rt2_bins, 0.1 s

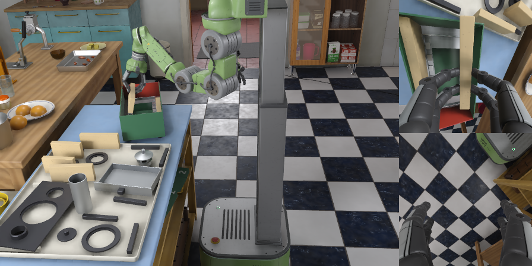R 65 -597 776, 0 0 -100, 69 72 0, 126, tips 18 -74 147, 18 74 147, -18 74 147, -18 -74 147. L 511 -64 993, 27 6 -96, 93 22 28, 15, tips 18 16 146, 18 -16 146, -18 -16 146, -18 16 146. Base. Camera -5 1694 1756, 11 -87 -49, -99 -9 -5

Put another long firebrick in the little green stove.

0 128 128 128 128 128 128 0 128 128 128 128 128 128 128 128 128 128 128 128 128 128 121 128 128 128 254 128 128 128 128 128 128 128 128 128 128 128 128 128 128 128
